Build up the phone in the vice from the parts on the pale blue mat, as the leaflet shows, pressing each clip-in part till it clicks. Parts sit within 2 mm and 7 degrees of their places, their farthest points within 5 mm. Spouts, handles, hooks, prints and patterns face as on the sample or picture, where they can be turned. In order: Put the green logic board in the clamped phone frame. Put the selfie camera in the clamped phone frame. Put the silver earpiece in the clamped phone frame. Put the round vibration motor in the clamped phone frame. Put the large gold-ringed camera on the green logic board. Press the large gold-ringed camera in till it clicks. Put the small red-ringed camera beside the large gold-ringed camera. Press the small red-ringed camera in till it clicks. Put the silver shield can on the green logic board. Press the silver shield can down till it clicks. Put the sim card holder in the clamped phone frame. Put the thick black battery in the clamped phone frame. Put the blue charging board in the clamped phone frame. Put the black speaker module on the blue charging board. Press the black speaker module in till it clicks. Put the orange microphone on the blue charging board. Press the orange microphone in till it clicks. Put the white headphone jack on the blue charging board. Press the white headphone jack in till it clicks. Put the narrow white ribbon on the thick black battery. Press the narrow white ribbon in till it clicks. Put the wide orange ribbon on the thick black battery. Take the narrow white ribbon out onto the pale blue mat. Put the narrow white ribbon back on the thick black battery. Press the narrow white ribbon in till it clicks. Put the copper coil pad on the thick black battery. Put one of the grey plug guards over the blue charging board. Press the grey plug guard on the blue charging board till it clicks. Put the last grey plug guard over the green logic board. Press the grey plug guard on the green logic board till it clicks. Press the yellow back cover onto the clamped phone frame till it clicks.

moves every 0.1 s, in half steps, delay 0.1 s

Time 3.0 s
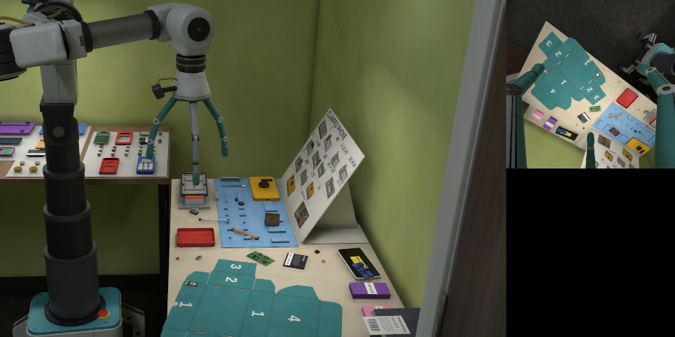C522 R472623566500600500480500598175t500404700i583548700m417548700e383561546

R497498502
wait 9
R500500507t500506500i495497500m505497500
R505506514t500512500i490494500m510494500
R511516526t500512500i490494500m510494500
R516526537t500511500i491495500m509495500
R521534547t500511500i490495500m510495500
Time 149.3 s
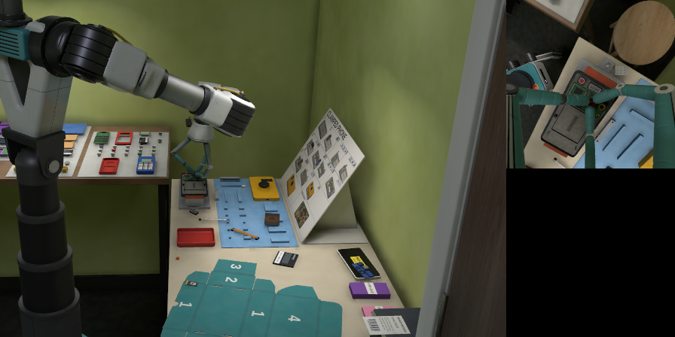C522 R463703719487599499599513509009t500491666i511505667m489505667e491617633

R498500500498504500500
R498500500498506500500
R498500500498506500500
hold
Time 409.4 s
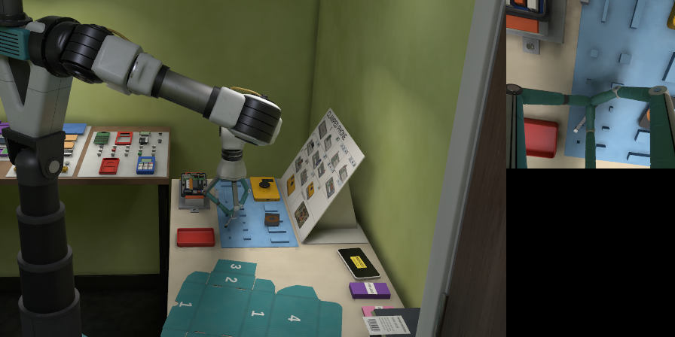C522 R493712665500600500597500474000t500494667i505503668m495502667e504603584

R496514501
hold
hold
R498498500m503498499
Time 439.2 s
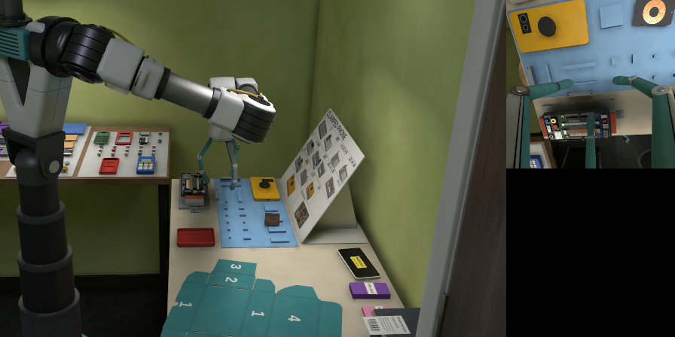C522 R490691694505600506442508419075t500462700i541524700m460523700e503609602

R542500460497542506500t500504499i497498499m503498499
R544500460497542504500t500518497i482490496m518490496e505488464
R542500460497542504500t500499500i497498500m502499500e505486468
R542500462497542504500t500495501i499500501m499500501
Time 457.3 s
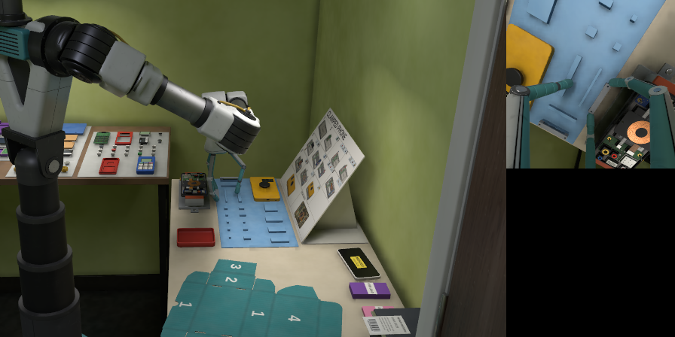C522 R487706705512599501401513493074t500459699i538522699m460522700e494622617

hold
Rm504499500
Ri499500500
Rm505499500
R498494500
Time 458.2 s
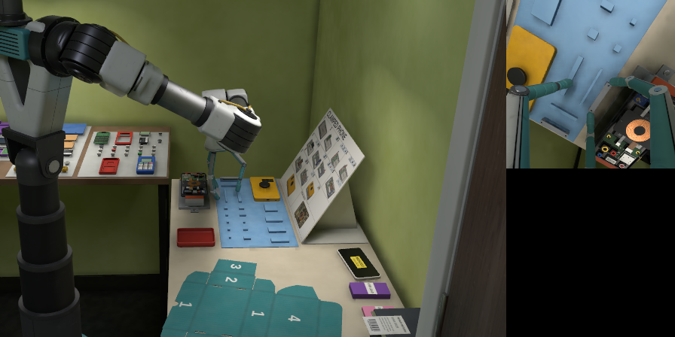C522 R487703705513599502402513488075t500457699i540522700m462522699e495620617

R494466497500458500500i495499500m504499500
R492466497500456500500
R488468496500454500500m505499500
R485470494500454500500i494499500
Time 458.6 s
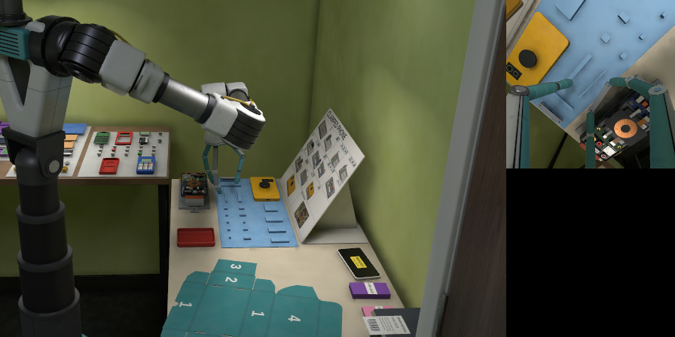C522 R486697705512599505408513463075t500457699i540522700m462522699e497617614

R481472493500454500500
R479476491498454500500
R475478492500454500500i494499499
R473482492500454500500i493499499
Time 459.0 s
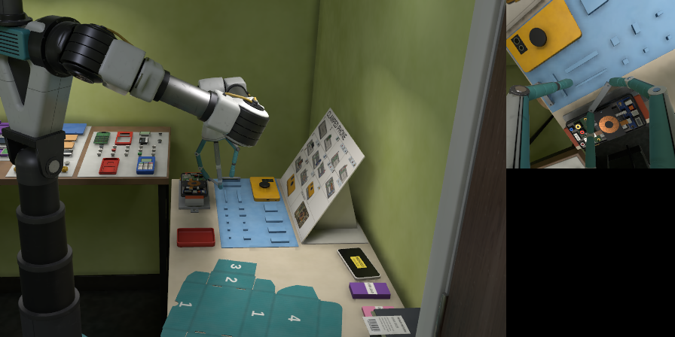C522 R483693703510599508423513438075t500457699i539522700m462522700e499614612

R471486490500454500500
R471490490500454500500
R469494489500454500500m506499500
R469494489500454500500i493500499e508488489
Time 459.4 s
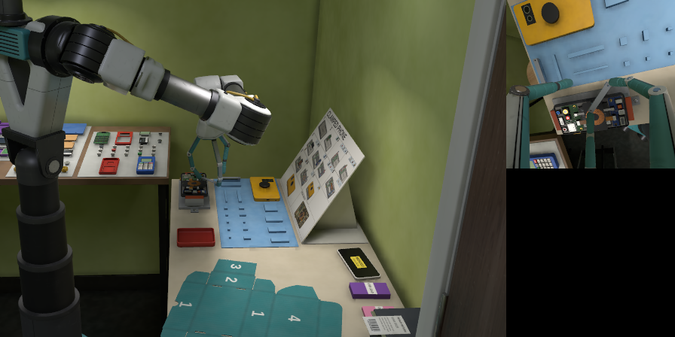C522 R478692702508599511444513418075t500457699i539522700m461522700e500612610

R469496489500454500500
R469496489500454500500i493499499m507499499
R469498489500454500500i493499499
R469500489500454500500m508499499
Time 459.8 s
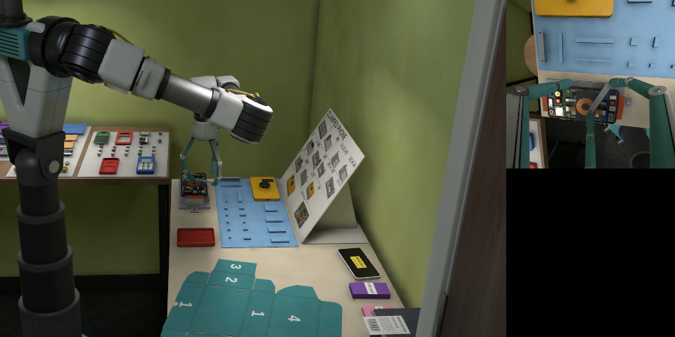C522 R472691700504599513470513406075t500457699i538522699m461522700e501611609

R469500491500454500500
R469500491498454500500m508499499
R469502489498454500500
R471506490500460500500i492499499m509499499
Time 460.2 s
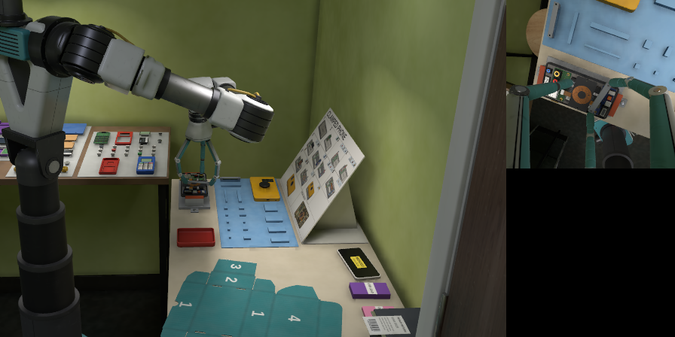C522 R467692699501599513498513401075t500457699i538522699m461522700e501610608

R477510492500476500500i492498499
R484510496500490500500
hold
hold
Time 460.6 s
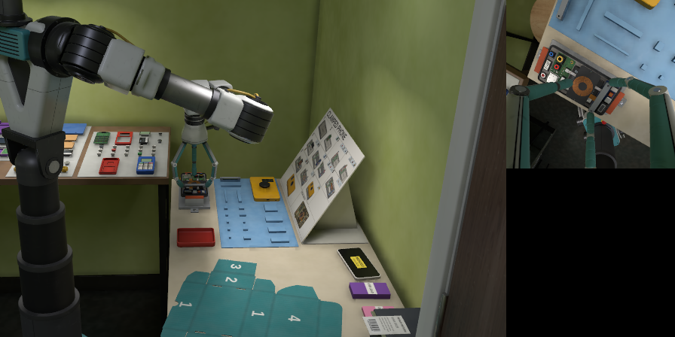C522 R464694698499599513509513401075t500457699i538522699m462522700e501611608

Ri491498499
hold
Rm509499498
hold
Rm510499498
Rm510499499
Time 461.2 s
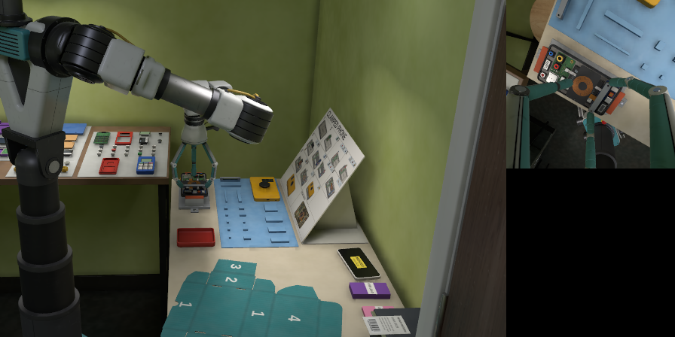C522 R464694698499599513509513401075t500457699i538522699m462522699e501611608

Ri490499499
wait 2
R498498498
R498500498m510498500
R499502496500498500500i489499499
hold
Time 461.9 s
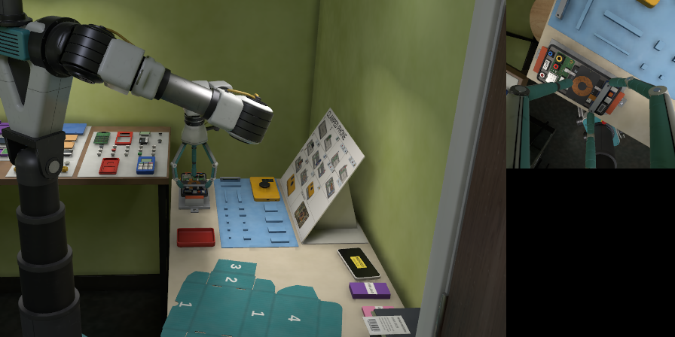C522 R464694697499599513509513401075t500457699i538522699m462522700e501611608

Ri489498499
hold
R496500499m511498499
R498502500
R498506500
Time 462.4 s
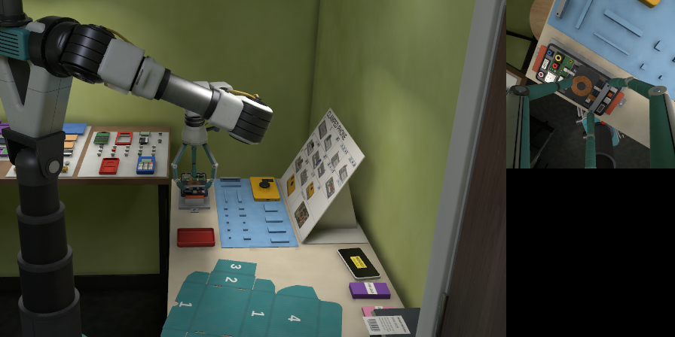C522 R464695697499599513510513401075t500457699i538522699m462522700e501611608

R498508500
R496506499i489498499
R496504499m512497498
hold
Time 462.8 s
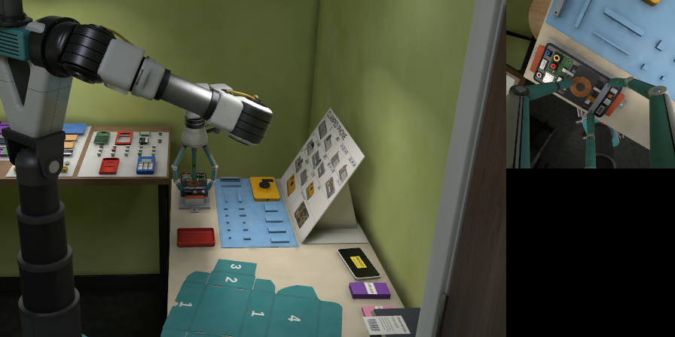C522 R464696697499599513510513401074t500457699i538522699m462522700e501612608

Ri488498499
hold
hold
R498500500502500500500t500494500i493501500m506501499
R498498500t500493500i495502500m504502500
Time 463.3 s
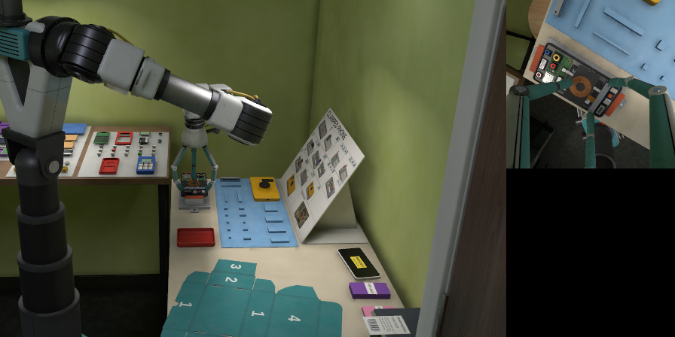C522 R464696697499599513510513401075t500455700i538522699m462522699e501612608

Ri496503500m504502500
Ri497503500m503502500
Ri498503500m503502500
Ri499503500m502503500
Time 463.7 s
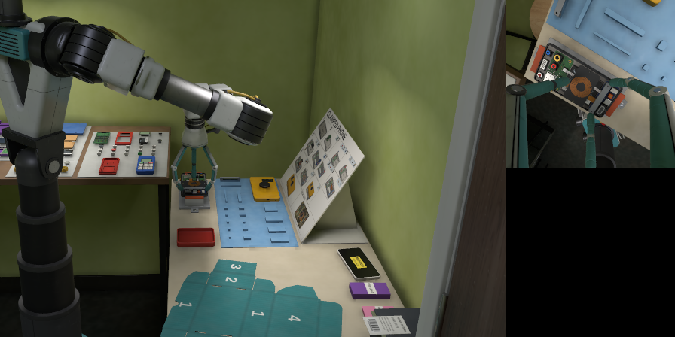C522 R464696697499599513510513401080t500450699i538523700m461523699e501612607

Ri500503500m501503500
Ri500504500m500503500
R498498498i501504500
R498496500i502504500m500501500
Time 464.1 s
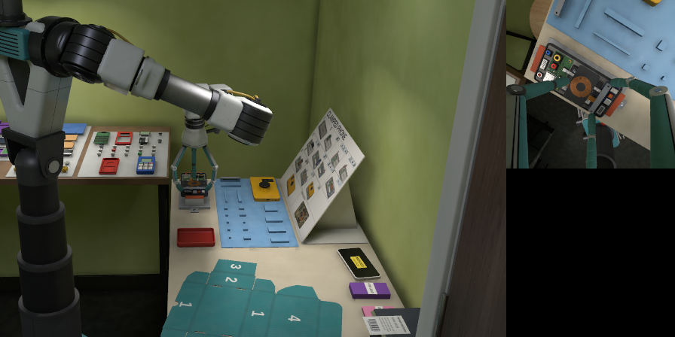C522 R464696697499599513510513401083t500450699i539525699m460526699e501612607

Ri502502500m499500500
Ri503499500m498500500
R496496499i503498500m497499500
hold
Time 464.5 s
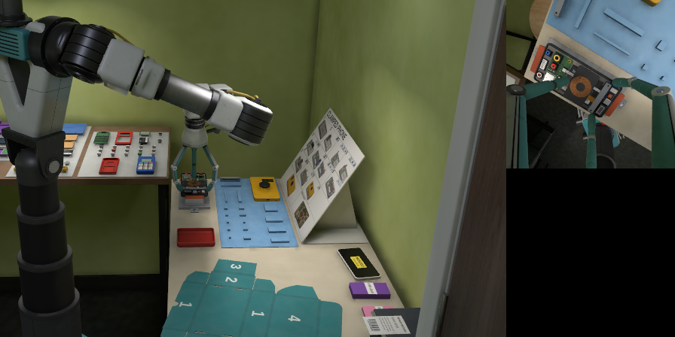C522 R464696697499599513510513401086t500450699i542526699m458526699e501612607

hold
hold
R498494500
R498490500
R498488500
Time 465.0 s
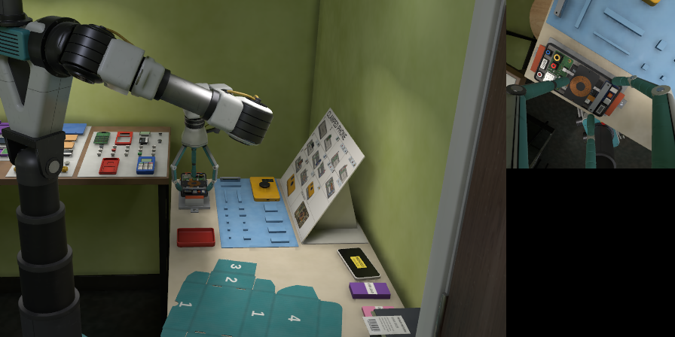C522 R464695697499599513510513401086t500450699i543525699m457525699e501611607

R496488499
hold
hold
hold
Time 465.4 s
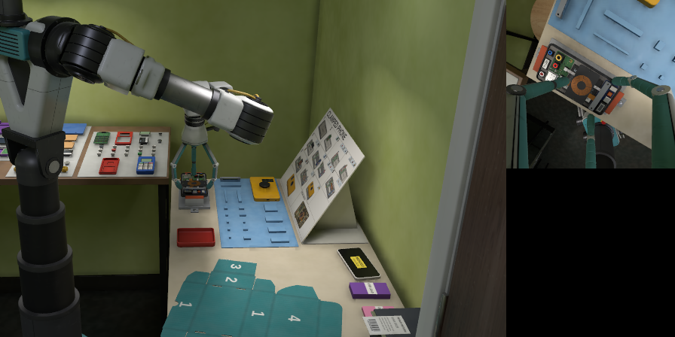C522 R464694697499599513510513401086t500450699i543525699m457525699e501611607

R498498498t500503500i498498500m502498500
R499498496t500508500i493496500m507495500
R499498492t500512500i490494500m510494500
R497498491t500512500i490494500m510494500
Rt500512500i490494500m510494500
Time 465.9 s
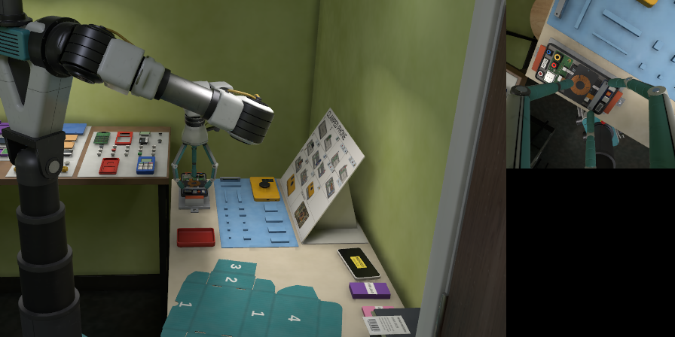C522 R464694696499599513510513401063t500463700i533519699m467519699e502611606

Rt500505499i493496499m507496499
Rt500520494i474485492m526485492
Rt500502500i498499500m502499500
Rt500511498i487493497m513493497
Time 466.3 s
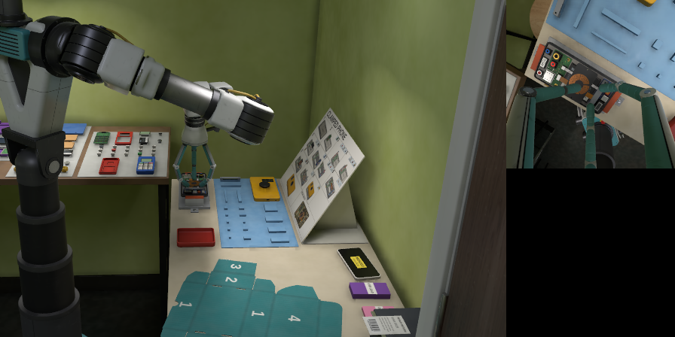C522 R464694696499599513510513401023t500479696i515508696m486508696e502611606

Rt500492503i511507504m489507504
Rt500494502
hold
R498504500
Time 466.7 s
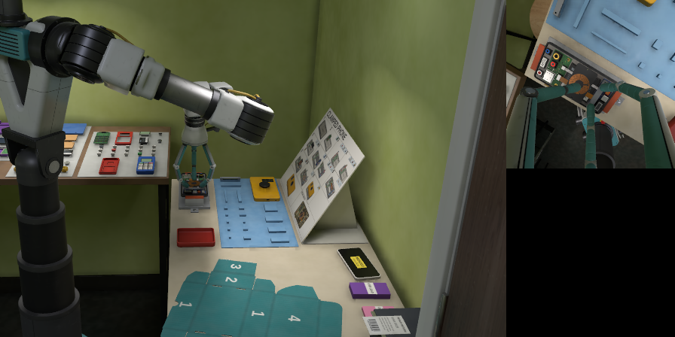C522 R464694696499599513510513401044t500471699i525515699m476514699e502611606

R498512500i501500500
R496518499m499500500
R496522499
R498526500
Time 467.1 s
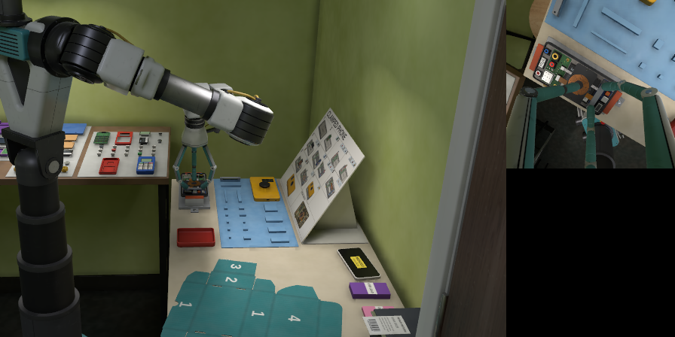C522 R464695696499599513510513401045t500471700i526515698m475515698e501611606

R498530500
R498530500i500500502m498500502
R498528500m498501503
R498518500i500501503
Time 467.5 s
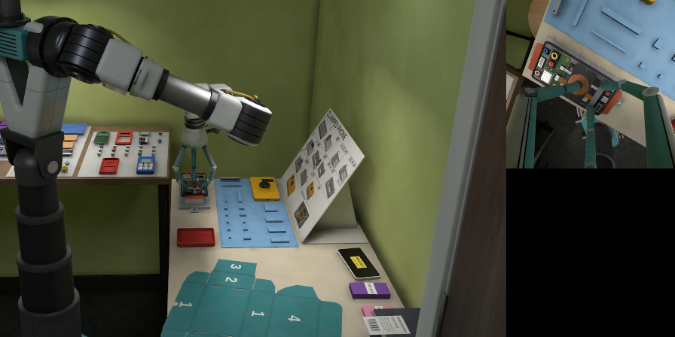C522 R464695695499599513510513401045t500471700i526514697m475514697e501612607

R498508500i500501504m498501504
R498496500
R498486500m497501503
R496486499i500501502m497501502
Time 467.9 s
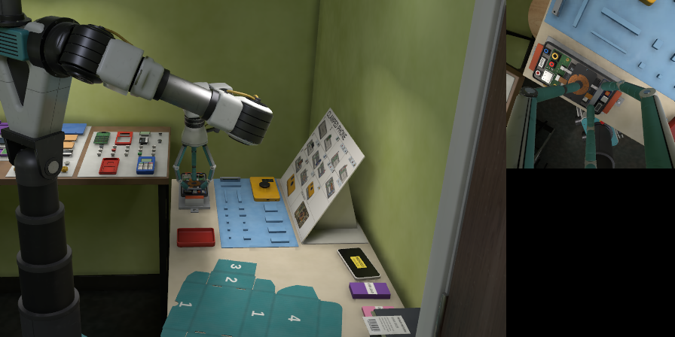C522 R464694696499599513510513401046t500471700i525515701m474515701e501611606

Ri500501500m498501500
Ri500500499m501500499
R498496498i500499498m502500498
hold
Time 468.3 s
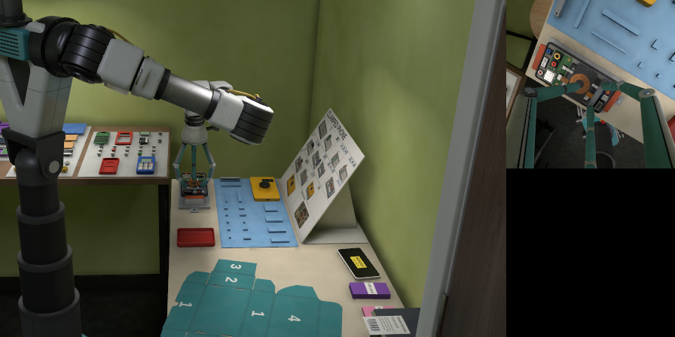C522 R464693696499599513510513401046t500471700i525515700m474515700e502611606

Ri500500499
hold
R496494499t500495500i505503500m495502500
R498484500t500489500i509505500m491505500
R504476511t500485500i513507500m487507500
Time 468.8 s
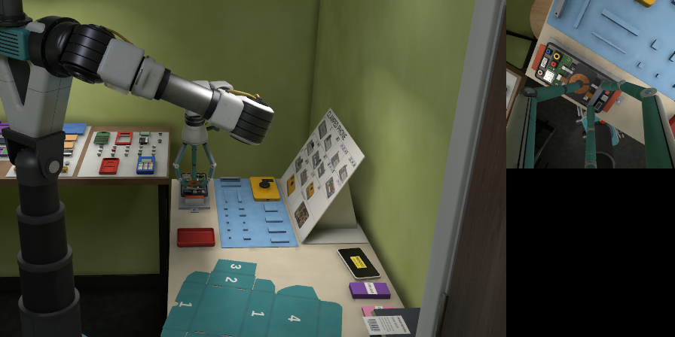C522 R464693696499599513510513401052t500468700i528516699m472516700e502610606

R514470526t500483500i515508500m485508500
R527476551i511506500m489506500
R542484573i506504500
R553496589
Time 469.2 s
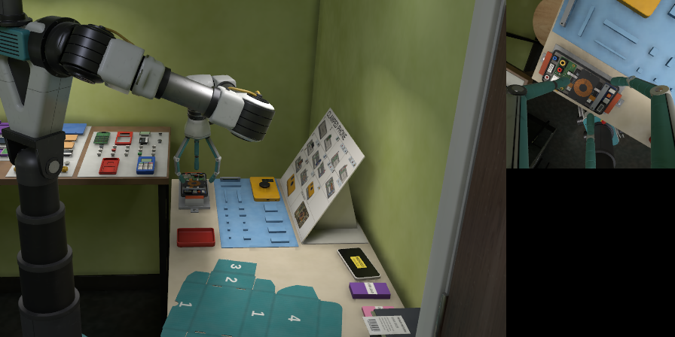C522 R468689701499599513510513401088t500449700i544525700m456525700e501609611

R560502598
R563504605
R563506605500500498500
R561510602
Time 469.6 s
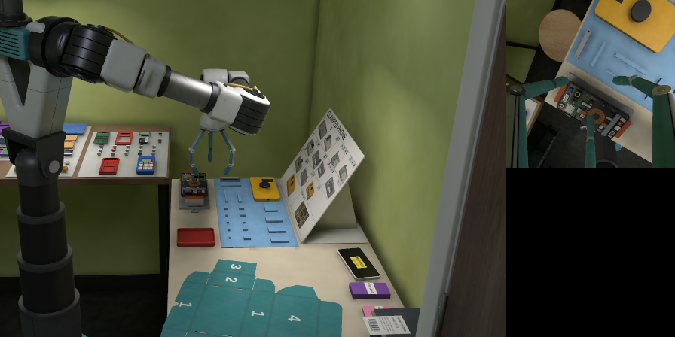C522 R479689719498599513510513401090t500449700i545526700m455526700e498609625

R556520595500500498500
R547532580
R532546553
R518548529
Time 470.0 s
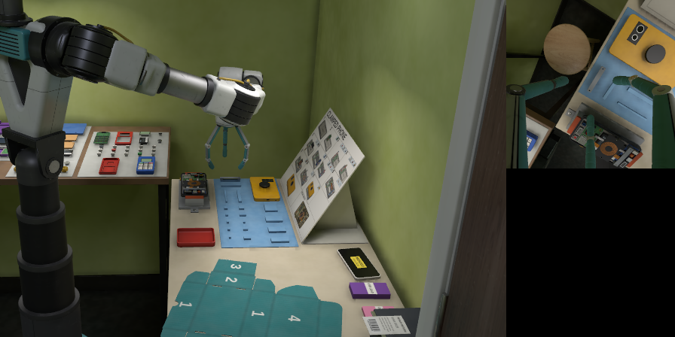C522 R489694736498599512510512401090t500449700i545526700m455526700e491610639

R506540511
R501524504
R498510500
hold
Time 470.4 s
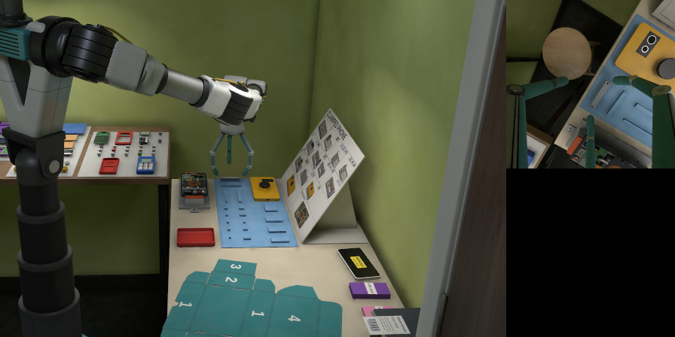C522 R491701738499599512510512401090t500449700i545526700m455526700e489612641

hold
hold
R496502499
R496506501
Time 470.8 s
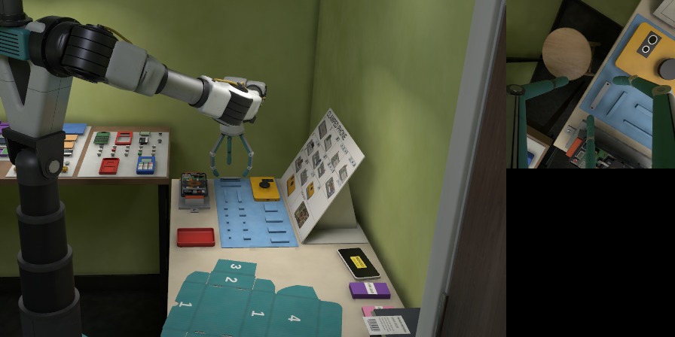C522 R491701738499599513510513401090t500449700i545526700m455526700e489612641

R496512501
R496514501500502500500
R498514502
R498510502
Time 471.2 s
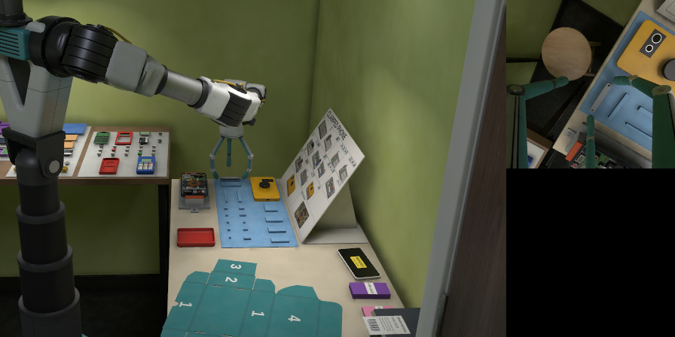C522 R491704739499599513509513401090t500449700i545526700m455526700e488613642

R498506500
hold
hold
hold
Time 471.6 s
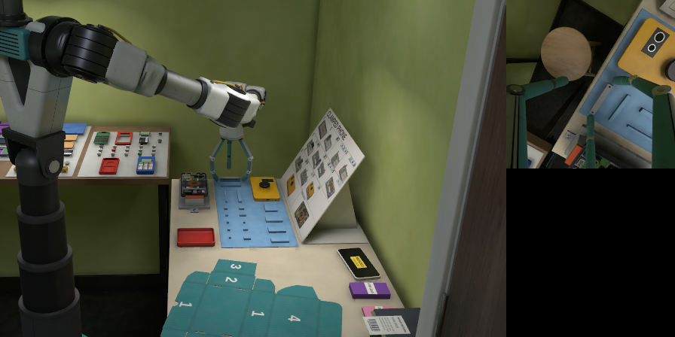C522 R491705739499599513509513401090t500449700i545526700m455526700e488614642

Rt500503500i498499500m502499500
Rt500505500i496497500m504498500
Rt500505500m504498500
Rt500505500i496497500m504498500
Rt500501500i498499500m502499500
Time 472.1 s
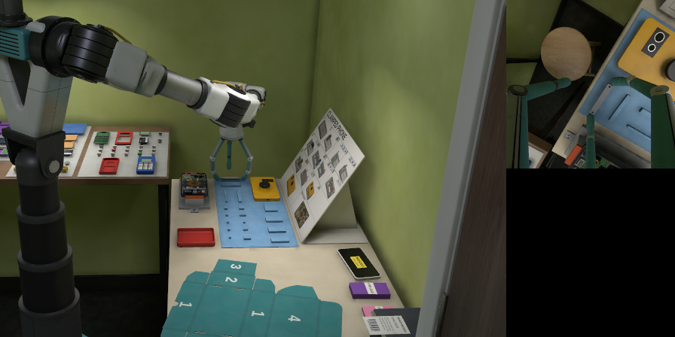C522 R491705739499599513509513401080t500454700i541523700m459523700e488614642

Rt500505499i494497499m506496499
Ri494497499m506496499
Rt500505499i494497499m506497499
Rt500498501i498500501m502501501
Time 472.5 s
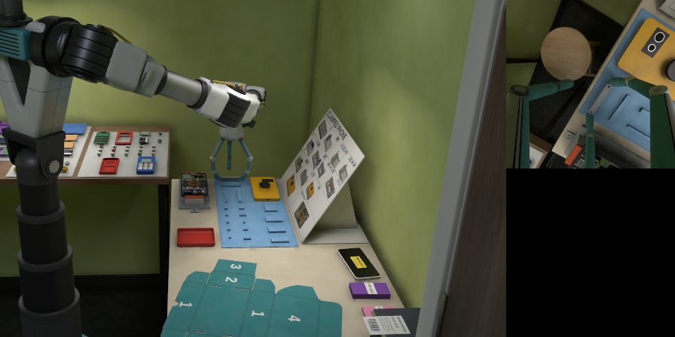C522 R491705739499599513509513401073t500460699i539521699m461520699e488614642

Ri498501501
hold
hold
Ri497500500m503500500
Rm504500499
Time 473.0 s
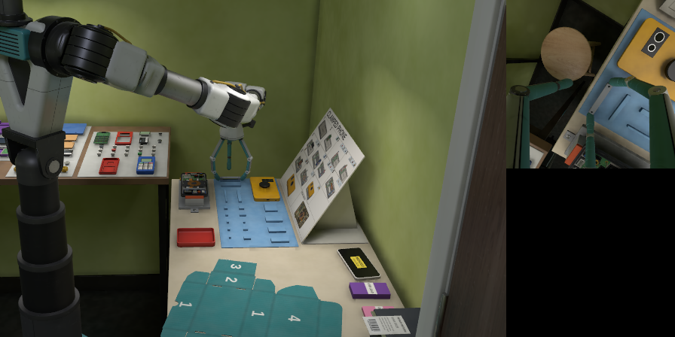C522 R491705739499599513509513401076t500457700i539522700m461522700e488614642

Ri496500499
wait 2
Rm504500500
R496492499i495499500
R496484499m505499500
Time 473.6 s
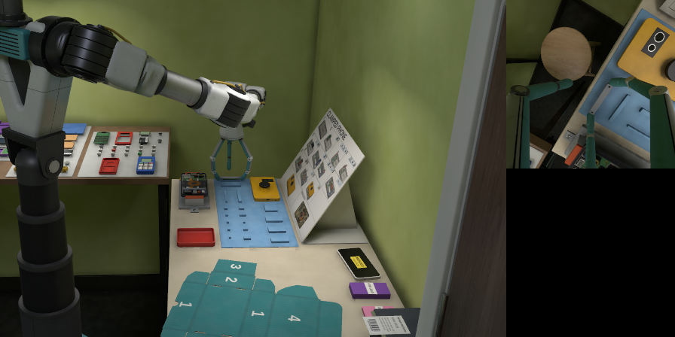C522 R491705739499599513509513401076t500457700i539522700m461523700e488614642

R494468497
R493452495i495499499m506499499
R476442484
R454440469i494499499m506499499
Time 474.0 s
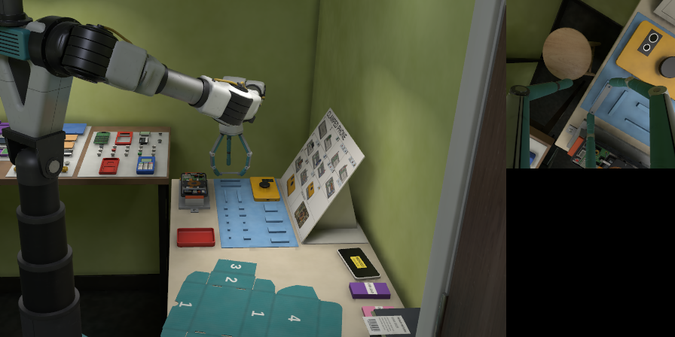C522 R490698738499599513509513401076t500457700i539522699m461522699e490611640

R430450451
R412462438
R405476433
R405486433i493498500m506498500
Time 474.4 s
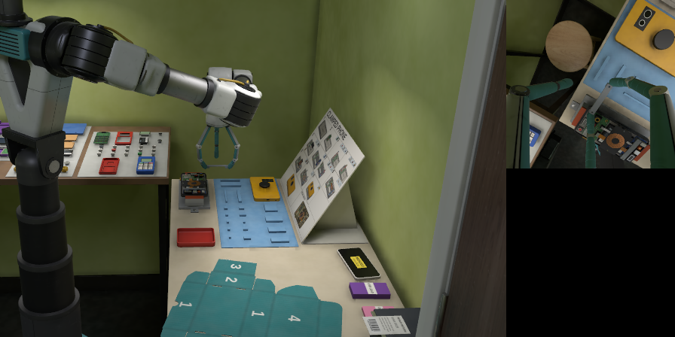C522 R476691728499599513509513401075t500457700i539522699m461522699e495610632

R416496443
R430508453
R452518467m507499499
R472522482i493499499
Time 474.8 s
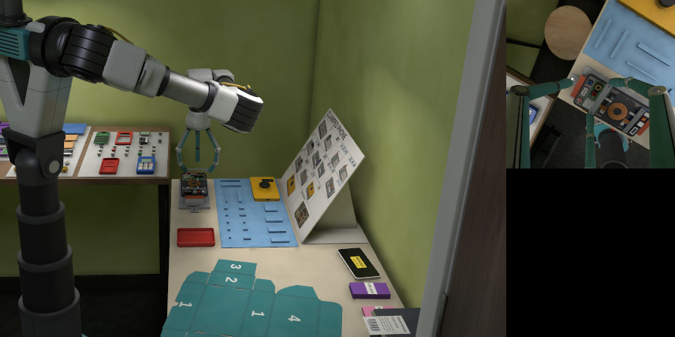C522 R463692719499599513509513401075t500457700i538522700m461522700e496612627

R487518494m508499499
hold
R496502499
hold
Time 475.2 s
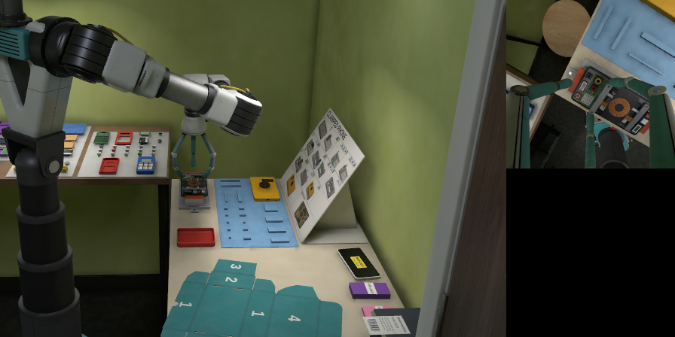C522 R462694718499599513509513401075t500457700i538522700m462522700e495614627

Ri492499499m508499499
Rm509499499
R498498500
hold
Rm509498499
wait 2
R498498500i491499499
R498500500m510498499
R498502498
R498502498
hold
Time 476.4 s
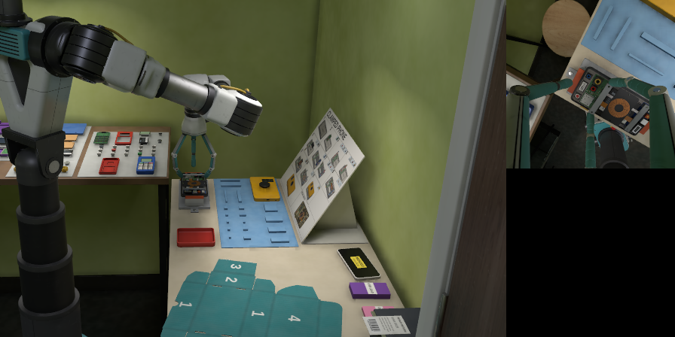C522 R462695718499599513509513401075t500457700i538522700m462522700e495614627

hold
R498498500
R498500500i490499499
R498502500m511498499
R498506500
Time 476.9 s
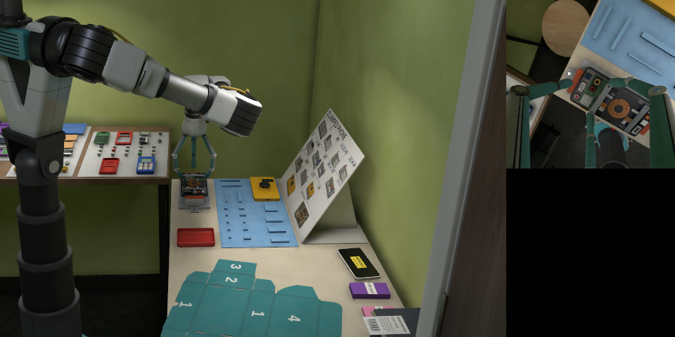C522 R462695718499599513509513401075t500457700i538522700m462522700e495614627

hold
R498504500i490499498
hold
hold
R498500500t500494500i495502499m506501499
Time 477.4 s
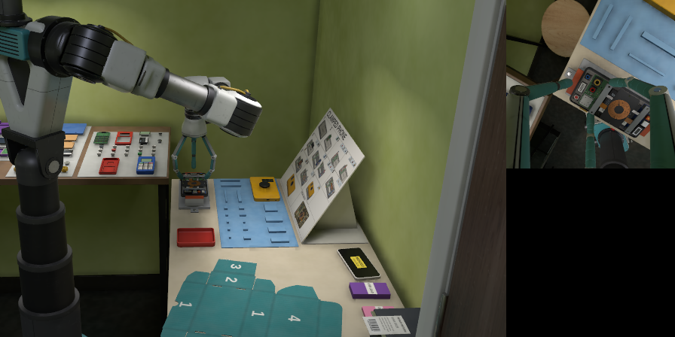C522 R462696718499599512509513401075t500457700i538522699m462522699e495614627

R498498500i497503500m504502499
Rt500495500i497503500m503503499
Ri498503500m503503500
Ri499503500m502502500
